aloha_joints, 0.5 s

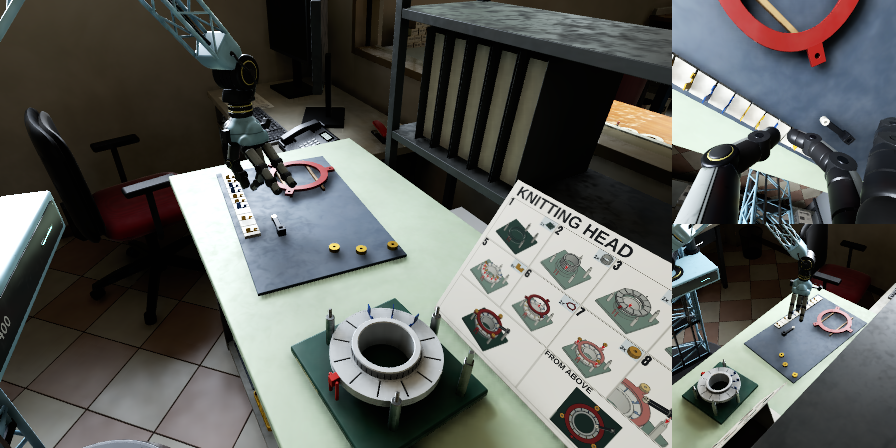R joints -57 46 -12 96 5 46 94, 529 491 89, -2 -14 -99, 64 -76 10, 8, tips 0 -17 175, 30 122 159, 0 14 178, -30 125 157. Torso joints 580. Base. Camera 476 -516 632, 23 79 -57, 96 -28 0
[-0.989, 0.797, -0.208, 1.668, 0.091, 0.805, 1.641, 0.05, 0.000, -0.017, 0.175, 0.030, 0.122, 0.159, 0.000, 0.014, 0.178, -0.030, 0.125, 0.157, 0.580, 0.000, 0.000, 0.000]

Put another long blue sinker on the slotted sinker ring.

[-1.126, 0.916, -0.281, 1.476, 0.296, 0.926, 2.176, 0.05, 0.000, -0.017, 0.175, 0.030, 0.126, 0.155, 0.000, 0.013, 0.177, -0.030, 0.125, 0.157, 0.580, 0.000, 0.000, 0.000]
